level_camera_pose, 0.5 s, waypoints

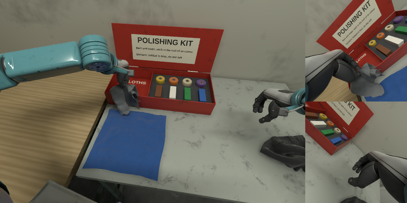R 361 405 297, 0 100 0, 10 0 99, 27, tips 15 26 124, 21 68 126, 4 68 125. L -110 393 432, 0 100 0, -14 0 -99, 0, tips 14 -43 122, 21 -57 125, 4 -59 124. Base. Head 20 49. Camera 1357, 0 75 66, 100 0 0
R590601324500600500510500599027t500500500i500500500m500500500 L472598358500600500486500401000t500500500i500500500m500500500 B500500500 E500500

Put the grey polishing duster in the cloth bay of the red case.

Rm500500501 L475610381500600500487500401000t503486494i499511496m500505498
